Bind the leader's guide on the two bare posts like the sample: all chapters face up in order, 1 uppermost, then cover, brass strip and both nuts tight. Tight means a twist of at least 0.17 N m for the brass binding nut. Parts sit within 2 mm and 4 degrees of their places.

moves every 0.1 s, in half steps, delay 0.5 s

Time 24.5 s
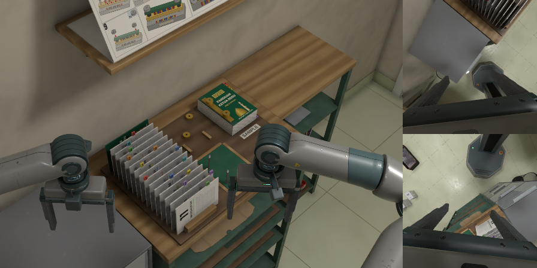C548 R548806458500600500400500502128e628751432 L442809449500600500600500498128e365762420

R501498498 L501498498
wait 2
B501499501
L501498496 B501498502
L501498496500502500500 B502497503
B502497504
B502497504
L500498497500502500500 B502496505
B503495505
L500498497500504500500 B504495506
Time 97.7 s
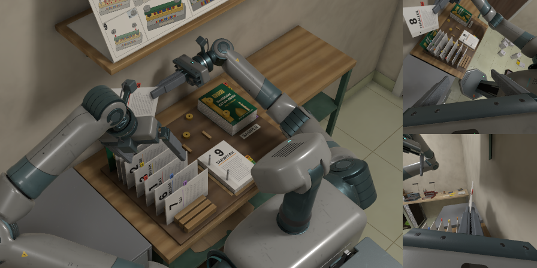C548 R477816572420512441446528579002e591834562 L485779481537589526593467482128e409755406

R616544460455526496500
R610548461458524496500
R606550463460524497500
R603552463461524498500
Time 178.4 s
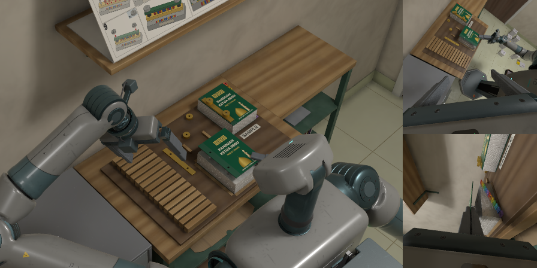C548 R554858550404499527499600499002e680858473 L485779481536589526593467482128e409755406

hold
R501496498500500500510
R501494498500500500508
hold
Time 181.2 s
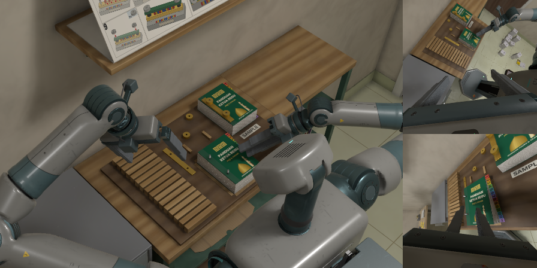C548 R547852550424565496562574526034e682801537 L485779481536589526593468482128e409755406

R483496500502496494500
R484498501502498494500
R484498501503498492500
R483498500503496492500
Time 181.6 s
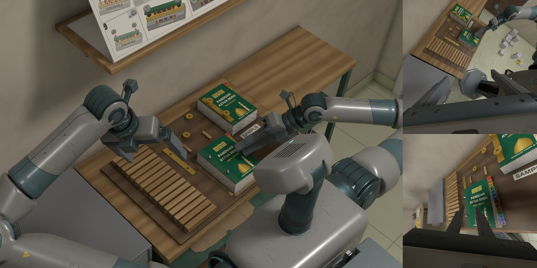C548 R544852551427568495564571528034e678804541 L486779481536589526593468482128e409755406

R482498501502496494500
R482498501502496494500
R484498501502498494500
R484498501502498494500
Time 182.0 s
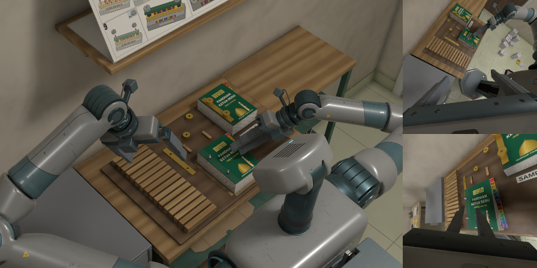C548 R541852551429571494566569530034e673813543 L485779481536589526593467482128e409755406

R484498501500496493500
R476498502503494490500
R455500506505492484500
R436502509507488478500
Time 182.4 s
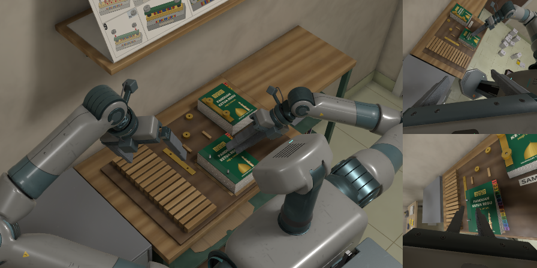C548 R538852552432573494568566533034e666819546 L485779481536589526593467482128e409755406

R422502514509486472500
R407506517511482466500
R391508518513478457500
R380516519516472449500
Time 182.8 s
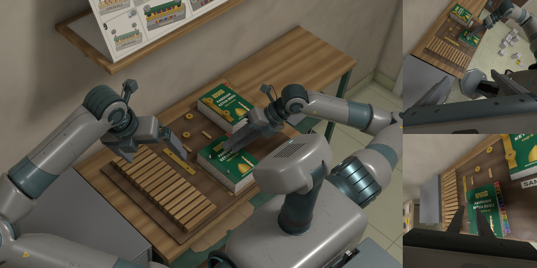C548 R535852553436576493570562535034e660823549 L485779481536589526593468482128e409755406

R380522517519468444500e261452544
R396532511521466443500e287422532
R424538508522466441500e320404522
R455550506519472452500e373416512
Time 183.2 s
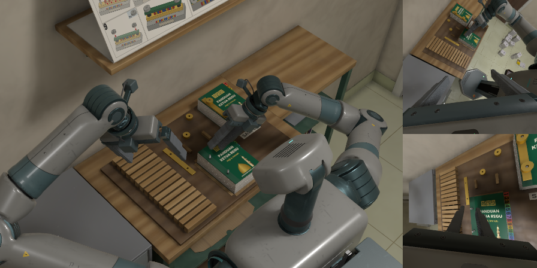C548 R523853555448585492575550543034e635830558 L485779481536589526593468482128e409755406

R480566503512482471500e434442508
R496570502e484472505
R504558501
R504536501
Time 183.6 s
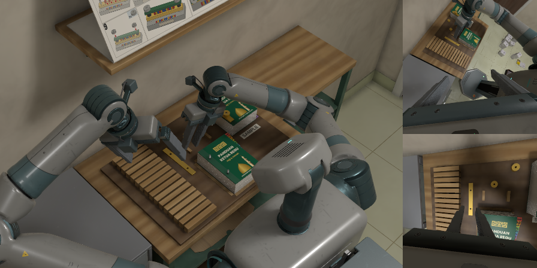C548 R503857558478597493577522560034e596825567 L485779481536589526593467482128e409755406

R503518500
hold
hold
hold
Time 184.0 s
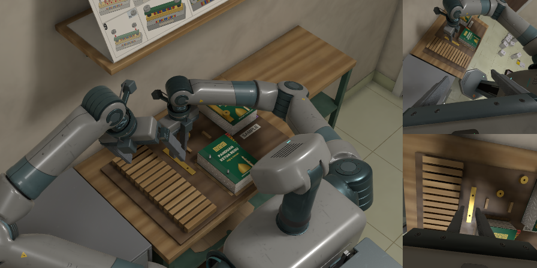C548 R497867558501600500571500570034e580813568 L485779480537589526593467482128e409755406

R501498498
hold
hold
R503506500
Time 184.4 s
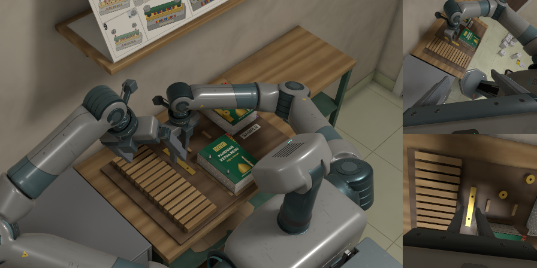C548 R497872559500600500571500570034e581814568 L485779481536589526593467482128e409755406

R504516501
R504526501501500498500
R504532501
R503524500
R503512500502500501466
R501502498
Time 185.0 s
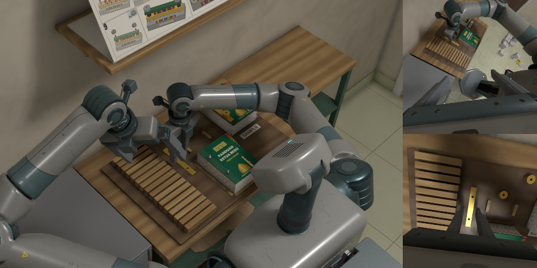C548 R497873559500600500571500570034e582814568 L485779481536589526593467482128e409755406

hold
R501500498500500500500
hold
hold
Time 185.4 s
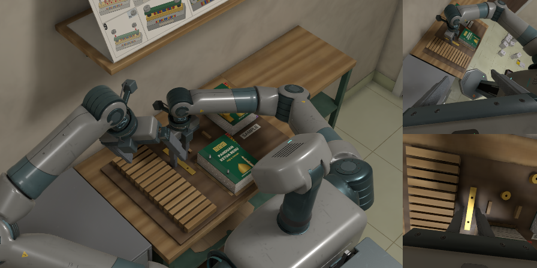C548 R498878559501600500571499570032e582816568 L485779481536589526593467482128e409755406

R501496498
R501488498
R503470500
R508426496498500503500
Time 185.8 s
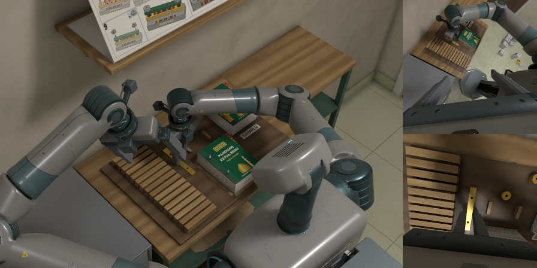C548 R498878559500600500571499570017e582817568 L485779480536589526593467482128e409755406

R518384489496502505500
R540360480495502506500e538420526
R567366468495502506500e562416527
R598398456496502505500e586434522
R621438446e600462513
R630494441501502496500e598498504
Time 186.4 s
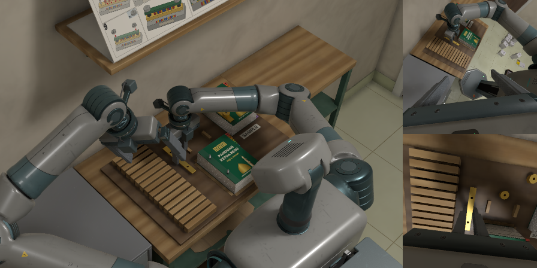C548 R498874559500600500571500570017e582815568 L485779481537589526593467482128e409755406

R625534441503500490500e578518496
R587550458504500488500e551526496
R545542477e522518497
R514526491
